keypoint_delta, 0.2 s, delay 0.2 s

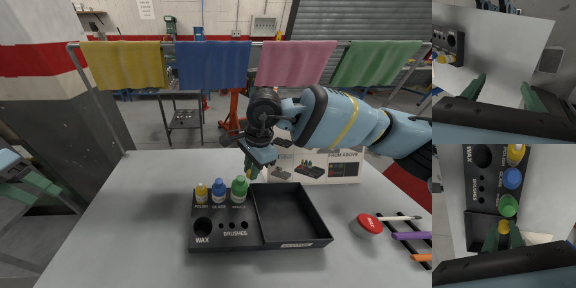R 106 340 295, 1 100 -1, -39 1 92, 22. L -426 314 200, 36 93 3, -93 36 -5, 75. Base. Camera 1337, 0 62 79, 100 0 0

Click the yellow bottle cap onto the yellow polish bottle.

R410502503491500520508499480 L500500500500499500500499500
